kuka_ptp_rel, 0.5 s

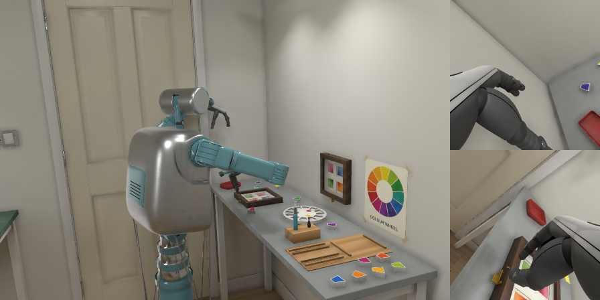R joints 77 21 -86 119 39 -66 31, 413 56 77, 21 -1 -98, 39 92 7, 10, tips 16 28 124, 16 64 125, 7 44 73. L joints 107 60 -58 90 76 -96 26, 550 380 373, 0 0 -100, -100 0 0, 96, tips 15 12 123, 21 -106 124, 4 -106 125. Torso joints 258. Base. Camera -629 -1401 622, 55 81 -18, 82 -57 -5

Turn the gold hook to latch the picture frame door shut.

R: PTP_REL {A1 0.54, A2 0.61, A3 -3.72, A4 -1.96, A5 1.71, A6 3.63, A7 -5.37}
R: GRIP(10.6)
R: SET_index({index_x 0.1, index_y 1.5, index_z 0.0})
L: PTP_REL {A1 0.13, A2 -0.06, A3 0.03, A4 -0.05, A5 0.00, A6 -0.12, A7 0.00}
